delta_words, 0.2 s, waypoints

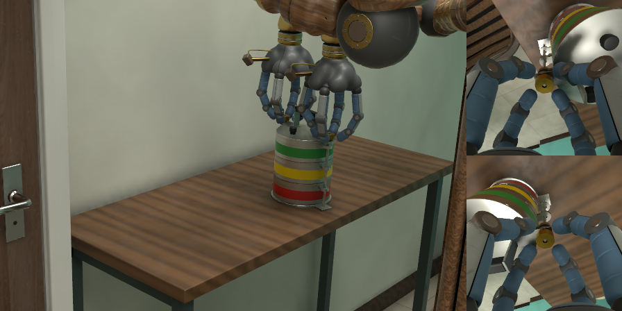R 151 517 1902, 0 100 0, 42 0 91, 39, tips 0 -29 179, 29 -1 179, 0 29 179, -29 0 179. L 246 517 1755, 0 100 0, -91 0 42, 38, tips 0 29 179, 29 -1 179, 0 -29 179, -29 0 179. Camera 711, 1 32 95, 100 -4 0

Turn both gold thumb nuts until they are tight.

R right 1 away 1 ccw 6 open 1t500500500i500500500m501500499r500500500 L right 0 ccw 6t500500499i500499500m500500500r500501500
